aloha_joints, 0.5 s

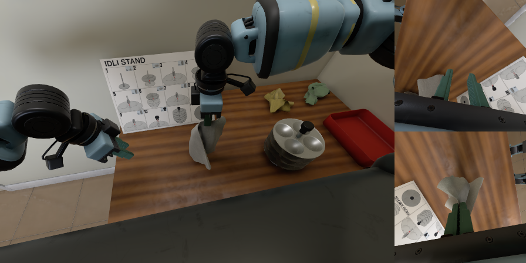R joints 128 29 -105 109 102 -79 -3, 438 -101 219, 0 0 -100, -98 17 0, 2. L joints 97 51 -79 126 82 -76 8, 413 144 174, 12 -30 -95, 91 41 -2, 29. Torso joints 456. Base. Camera 156 -14 563, 58 -12 -80, -20 -98 0
[1.696, 0.890, -1.381, 2.197, 1.426, -1.334, 0.145, 0.27, 2.232, 0.512, -1.831, 1.906, 1.787, -1.381, -0.055, 0.02, 0.456, 0.000, 0.000, 0.000]

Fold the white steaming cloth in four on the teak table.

[1.644, 0.920, -1.346, 2.170, 1.537, -1.245, -0.180, 0.27, 2.272, 0.543, -1.815, 1.923, 1.825, -1.410, 0.093, 0.00, 0.456, 0.000, 0.000, 0.000]
